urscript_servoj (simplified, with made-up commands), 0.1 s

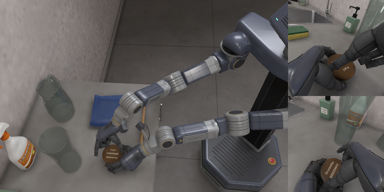R joints 13 87 -33 35 29 -73 51, 782 -221 972, 25 37 -89, 81 -58 -2, 64, tips 15 -7 124, 15 101 125, 6 44 74, -10 40 66, -22 39 59. L joints -36 86 45 11 -57 -30 75, 771 -209 929, 37 -70 -61, -91 -41 -8, 77, tips 16 -1 124, 24 -94 125, 7 -93 125, -10 -40 66, -21 -39 60. Torso joints 419. Camera 891 246 1969, -32 -48 -82, -78 62 -7
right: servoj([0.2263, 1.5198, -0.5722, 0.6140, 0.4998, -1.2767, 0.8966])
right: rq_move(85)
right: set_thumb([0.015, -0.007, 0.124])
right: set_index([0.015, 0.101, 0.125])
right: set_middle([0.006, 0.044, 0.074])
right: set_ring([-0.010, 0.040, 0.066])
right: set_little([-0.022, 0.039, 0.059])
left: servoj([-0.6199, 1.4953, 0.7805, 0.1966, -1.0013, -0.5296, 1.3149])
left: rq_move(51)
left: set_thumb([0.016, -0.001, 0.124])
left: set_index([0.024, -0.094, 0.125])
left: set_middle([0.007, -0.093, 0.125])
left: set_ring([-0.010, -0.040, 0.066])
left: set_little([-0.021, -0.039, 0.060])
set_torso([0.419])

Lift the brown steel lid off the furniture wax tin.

right: servoj([0.2320, 1.5054, -0.5724, 0.6284, 0.4979, -1.2752, 0.8983])
right: set_ring([-0.010, 0.040, 0.065])
right: set_little([-0.021, 0.039, 0.059])
left: servoj([-0.6179, 1.4954, 0.7779, 0.1902, -1.0050, -0.5276, 1.3212])
left: rq_move(101)
left: set_thumb([0.018, -0.049, 0.115])
left: set_index([0.022, -0.067, 0.124])
left: set_middle([0.006, -0.073, 0.122])
left: set_ring([-0.010, -0.040, 0.063])
left: set_little([-0.021, -0.039, 0.057])
